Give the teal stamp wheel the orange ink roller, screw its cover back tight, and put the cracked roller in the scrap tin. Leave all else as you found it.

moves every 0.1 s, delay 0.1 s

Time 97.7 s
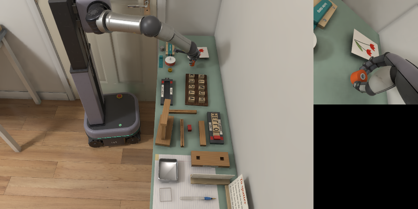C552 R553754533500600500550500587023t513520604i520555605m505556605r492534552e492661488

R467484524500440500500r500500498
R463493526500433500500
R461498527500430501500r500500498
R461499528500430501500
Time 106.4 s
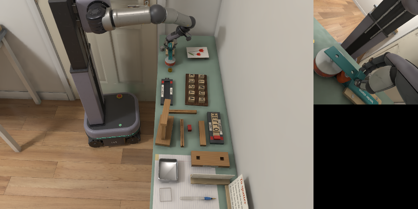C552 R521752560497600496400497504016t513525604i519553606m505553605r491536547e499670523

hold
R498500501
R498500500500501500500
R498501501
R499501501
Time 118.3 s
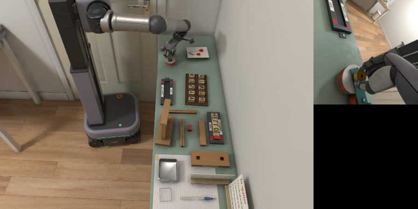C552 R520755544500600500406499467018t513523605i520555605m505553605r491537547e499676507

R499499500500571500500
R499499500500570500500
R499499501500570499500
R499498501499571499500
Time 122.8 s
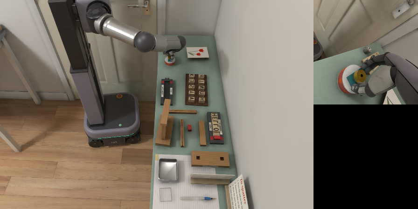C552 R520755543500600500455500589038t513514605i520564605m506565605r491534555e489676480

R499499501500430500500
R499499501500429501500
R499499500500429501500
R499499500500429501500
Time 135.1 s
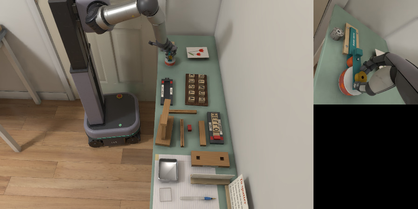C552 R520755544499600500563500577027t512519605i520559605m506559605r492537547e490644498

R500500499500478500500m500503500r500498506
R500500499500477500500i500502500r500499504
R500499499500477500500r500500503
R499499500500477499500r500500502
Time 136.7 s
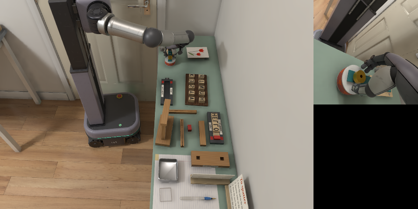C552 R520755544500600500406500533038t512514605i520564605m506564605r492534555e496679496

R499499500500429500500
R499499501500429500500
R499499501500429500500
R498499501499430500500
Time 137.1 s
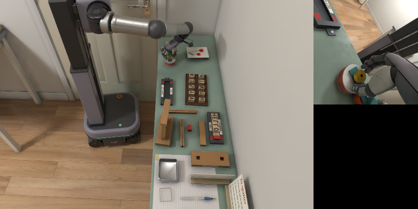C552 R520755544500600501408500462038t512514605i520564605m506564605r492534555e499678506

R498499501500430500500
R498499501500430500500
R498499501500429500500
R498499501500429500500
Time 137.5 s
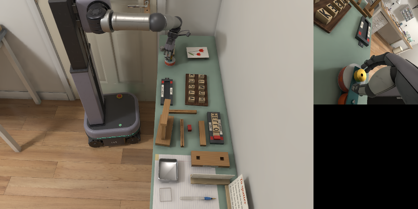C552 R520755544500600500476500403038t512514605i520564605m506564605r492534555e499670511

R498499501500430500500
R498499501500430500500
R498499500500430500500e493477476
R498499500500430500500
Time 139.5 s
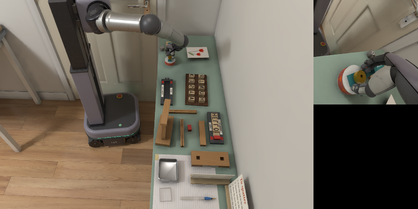C552 R520755544500600499438501578038t512514605i520564605m506564605r492534555e495664494

R498499501500430501500
R499499501500432501500
R498499501500444501500
R499499501500458500500
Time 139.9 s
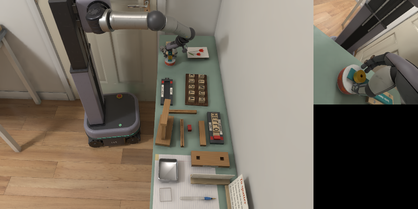C552 R520755544500600500400500509038t512514605i520564605m506564605r492534555e499667510

R498499500500476500500
R499499500
hold
hold
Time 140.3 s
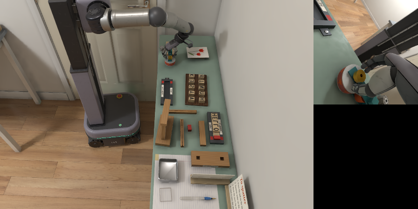C552 R520755544499600500402499480038t512514605i520564605m506564605r492534555e499667513

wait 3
R499500500
hold
hold
R499500499t500506500i500496500m500496500
hold
R500500499500501500500t500505500i500496500m500496500
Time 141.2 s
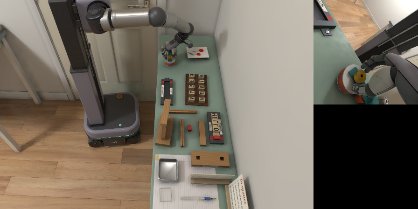C552 R520755544499600500402499480033t512517605i520562605m506562605r492534555e499667513

Rt500505499i500496500m500496500
R500499500500502500500t500505499i500496500m500496500
Rt500504500i500496500m500496500
R498499500500502500500t500498500i500496500m500496500
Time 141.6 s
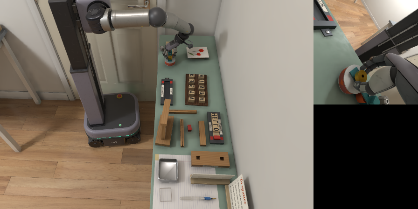C552 R520755543499600500402499481024t512522604i520558605m506558605r492534555e499668513

R498499500500504500500i500496500m500501500
R499499501500513500500t501504499i500499500m500499499
R500499501500526500500t501512498i499497499m500496499r500500498
R500499501499543499500t501514497i499496498m499494498
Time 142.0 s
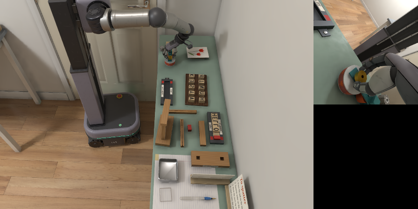C552 R520755543499600500401499486023t512520604i520555605m506557605r492534555e499667512

R499499501499557499500t501509498m499495498r500500497
R499499501499566500500t501509498i499495499m500494498
R499498501500570500500i499495499r500500498
R499498500500571500500r500500498
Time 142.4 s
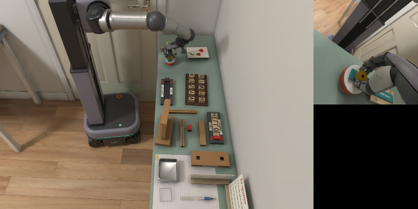C552 R520755543500600499410500543019t512523604i520555605m505556605r492534552e497666501

R499499500500571500500t501510497r500500498
R499499499500571500500
R499499499500571500500t502512497m499494498r500500498
R499499499500569499500t502513496i499494498m499493497
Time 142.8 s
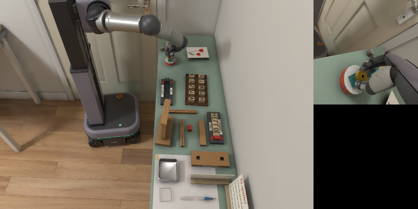C552 R520755543499600499482500598019t512523604i520555605m506556605r492534550e489658484

R499499499500566499500t502515496i499493498m499492497r500501498
R499499500500563499500m500492497
R500499500500561499500e502490511
R500499500499560499500r500501499e506496513
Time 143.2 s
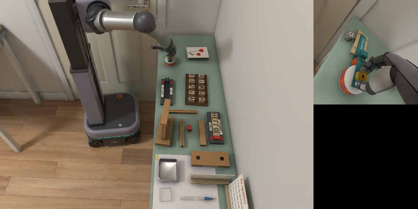C552 R520755543499600500556500583019t512524604i520554605m505556605r492535548e487652484

R499500500499560500500
R498500501499562500500
R498499502499564500500
R499499502499566500500
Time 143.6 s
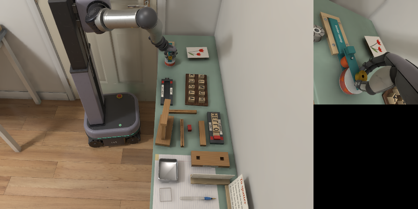C552 R520755543499600501594501535019t512524604i520554605m505556605r492536547e490652488

R499499502499568500500e517518537
R499499502499570500500
R499499502498570500500
R500499502499570500500
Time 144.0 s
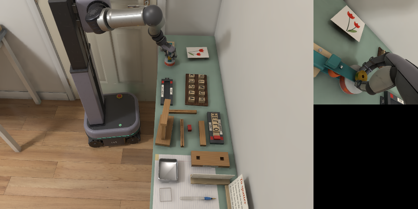C552 R520755543499600501591501458019t511524604i520554605m505556605r492536547e495657500

R500499502499570500500
R500499502499571500500
R500499502499571500500e504527511
R500499501500571500500
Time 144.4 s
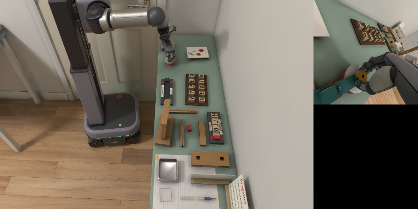C552 R520755543499600500520500402019t511524604i520554605m505556605r492536547e499668511

R500499501500570500500
R500499500500570500500
R500499500499570500500
R499499500499571500500
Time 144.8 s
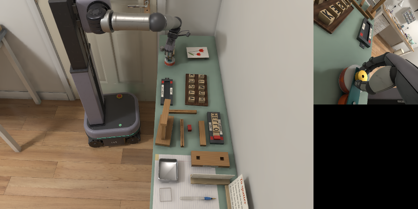C552 R520755543499600500442500419019t511524604i520554605m505556605r492536547e499675510

R499499500499571500500t503513496i499495498
R499499501500571500500t503509498i499496499m500494498
R500498501500570500500
R499498501499570500500t501509497
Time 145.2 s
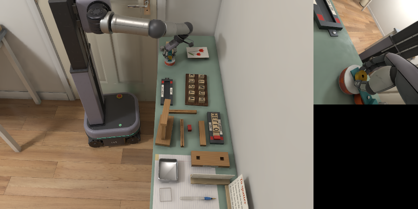C552 R520756543500600500401500489019t513524604i520555605m506556605r492536547e497679501

R499498501499570500500
R498498501499571500500
R499498502500571500500
R498499501500569500500
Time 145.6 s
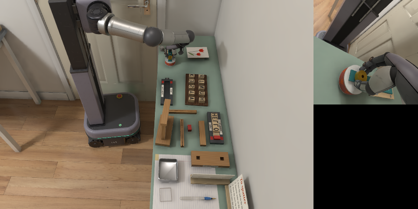C552 R520755543500600499424500565019t512523604i520554605m506556605r492536547e491677484

R499499501500566500500t502511497
R499499501500555500500t502510498i499497499
R500499501501542500500t503511498
R500499501501525500500t503510498
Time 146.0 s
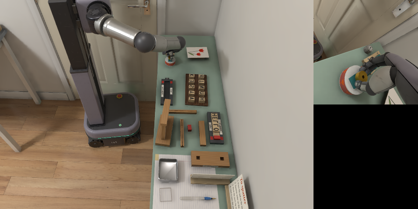C552 R520755543499600499481501598019t511523604i520554605m506556605r492536547e485674474

Rt504511497m499493497
R500500501500504500500t505513497i500497499m499492497
Rt505514496i500496499m499491496
Rt505515496m499490496
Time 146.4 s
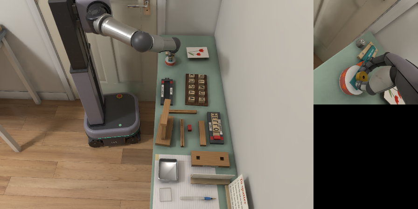C552 R520755543499600500502500600019t510524604i520553605m506557605r492536547e483671472

Ri499496499
hold
hold
R501500501
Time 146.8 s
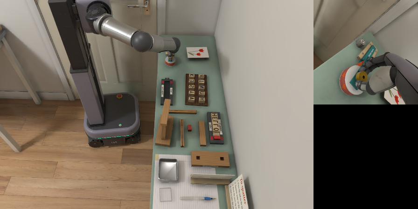C552 R520755543499600500502500600018t510524604i520553605m505557605r492536547e483671472

hold
Rt506515496
hold
hold
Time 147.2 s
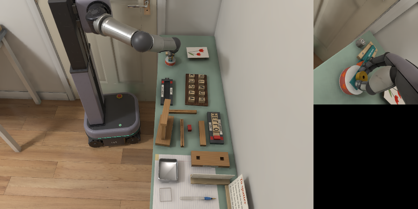C552 R520755543499600500502500600018t511524604i520553605m505557605r492536547e484671472

Rt503508498i500498499m500495498
Rt499500500i500499500m500500501
Rt500498500i500501500m500501500
Rt500497500i500503500m500503500
Rt500497500i500504500m500504499
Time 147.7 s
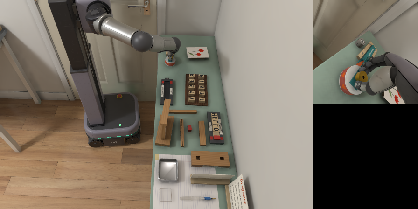C552 R520755543499600500503500600022t511522604i520554605m505558605r492536547e484671472

R500499500t500492500i500509500m500508500r500499502
R500494500t501489500i499515500m500510500r500499504
R499489502i500511500r500498505
R495483512t501494500r500499505
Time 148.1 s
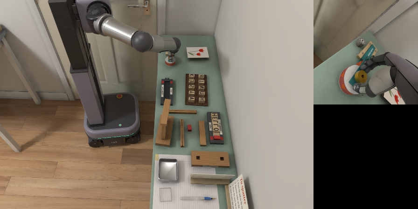C552 R520755543499600500503500600038t511514604i520564605m505566605r492535549e483671472

R490480525r500500504
R483483544t501499500r500500503
R477490559500501500500
R473498568
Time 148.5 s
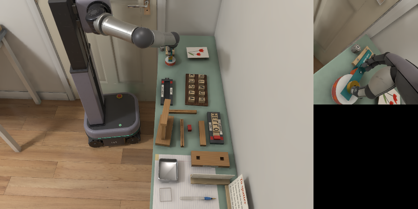C552 R517749552499600500503500600048t512509604i520570605m505570605r492534555e487664479

R474504567
R480515551
R487524531
R493525514
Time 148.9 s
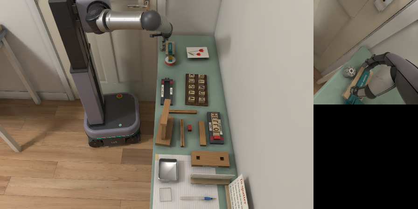C552 R510750571499600500503500600048t512509604i520570605m505570605r492534555e494658495

R497520505500501499500
R499511501
hold
hold
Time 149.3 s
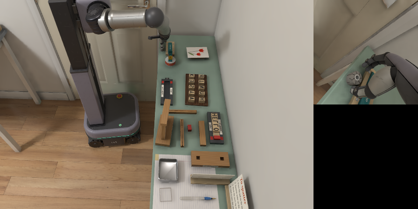C552 R508758575500600500504500600048t512509604i520570605m505570605r492534555e496661502

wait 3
R499499501
hold
hold
R498503501t500506500i500495500m500495500
R497507501
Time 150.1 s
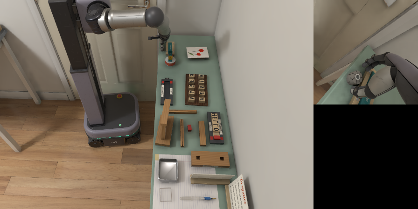C552 R508758575500600500504500600048t512509604i520569605m505570605r492534555e496661502

R498510501i500495500m500495500
R499510500t500504500i500496500m500495500
R499507500t500504500i500496500m500495500
Ri500496500m500495500
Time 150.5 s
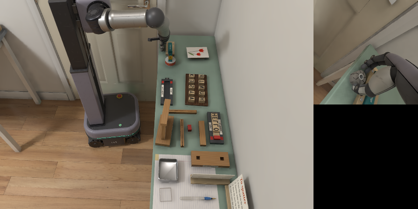C552 R508762575500600500504500600033t513516604i520562605m505562605r492534555e497663503

Rt500504500i500496500m500495500
Rt500504500m500495500
Rt500504500i500497500m500495500
Rt500499500i500497501m500501500
